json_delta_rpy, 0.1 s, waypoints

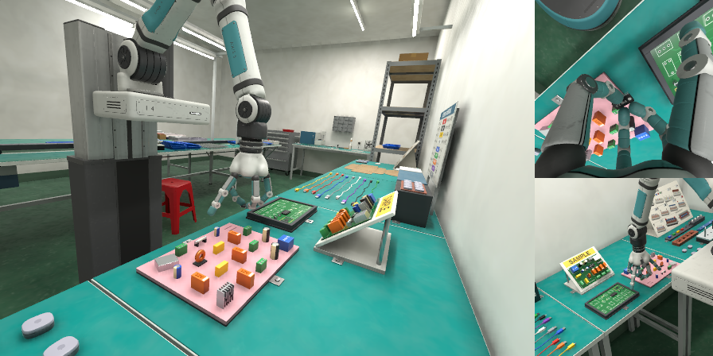R 510 -5 54, 0 0 -100, 100 0 0, 15, tips 0 -15 132, 102 -33 138, 9 13 132, -9 13 132, -102 -33 139. Base. Camera 850 -523 275, -47 86 -22, 86 50 9

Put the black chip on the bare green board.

{"arm": {"position": {"x": 19.2, "y": 50.1, "z": 1.3}, "rotation": {"roll": 0.2, "pitch": 0.0, "yaw": 0.5}, "grip": 0.07, "thumb": {"thumb_x": 0.0, "thumb_y": 3.1, "thumb_z": -0.2}, "index": {"index_x": -1.6, "index_y": 0.4, "index_z": 1.2}, "middle": {"middle_x": -1.0, "middle_y": -2.2, "middle_z": 0.0}, "ring": {"ring_x": 1.1, "ring_y": -2.2, "ring_z": 0.0}, "little": {"little_x": -1.1, "little_y": -0.5, "little_z": -0.7}}, "base": {"forward": 0.9, "left": -0.5, "turn_left": 0.0}}
